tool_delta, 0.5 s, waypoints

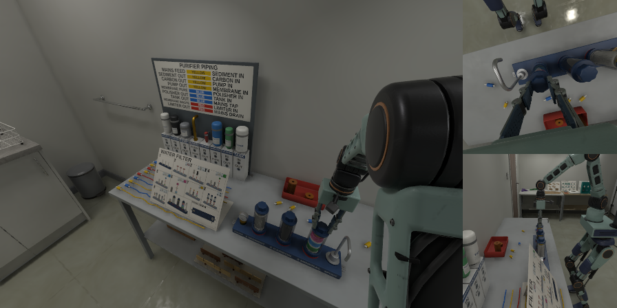R 323 541 370, 0 100 0, -91 0 42, 36. Base. Camera 740, 0 55 84, 100 0 0

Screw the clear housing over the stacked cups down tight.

R500499499500500501515 B500500500
